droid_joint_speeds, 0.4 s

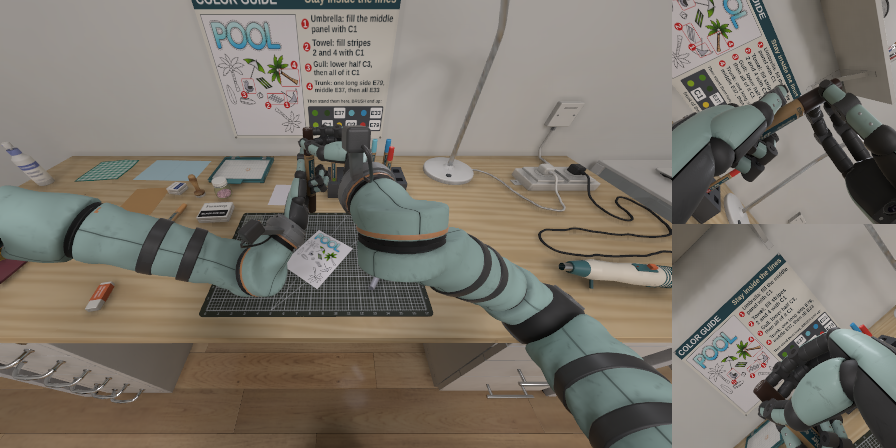R joints 80 30 -36 124 28 -98 172, 594 33 294, 57 82 -1, 82 -57 -1, 11, tips 12 24 105, 20 47 105, 5 47 104. L joints 117 54 -110 116 -22 -86 -94, 596 -5 242, 19 -88 43, -96 -26 -11, 0, tips 54 -81 66, 19 -38 50, 4 -38 48. Torso joints 88. Base. Head 0 23. Camera 276 0 430, 72 0 -69, 0 -100 0

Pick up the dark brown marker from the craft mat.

[0.00, 0.00, 0.00, 0.00, 0.00, 0.00, 0.00, 0.80, 0.001, -0.020, 0.003, 0.000, 0.014, 0.000, 0.000, 0.010, 0.000, 0.00, 0.00, 0.00, 0.00, 0.00, 0.00, 0.00, 1.00, 0.000, 0.000, 0.000, 0.000, 0.000, 0.000, 0.000, 0.000, 0.000, 0.000, 0.000, 0.000, 0.000, 0.00, 0.00]
